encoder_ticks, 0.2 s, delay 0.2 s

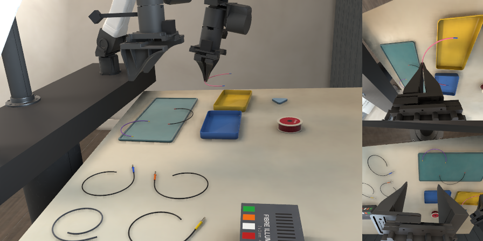R joints 46 31 72 78 91 48, 300 -12 166, 1 -3 -100, 5 100 -3, 75. L joints 11 29 94 66 80 -79, 392 250 80, -20 -14 -97, 98 0 -20, 2. Camera 661 -813 380, -30 88 -36, 95 29 -7
2569,2397,2872,2933,3087,2599,75,2171,2382,3122,2802,2959,1144,2

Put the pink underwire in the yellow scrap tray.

2569,2397,2872,2933,3087,2599,75,2135,2503,2981,2844,2968,1089,1
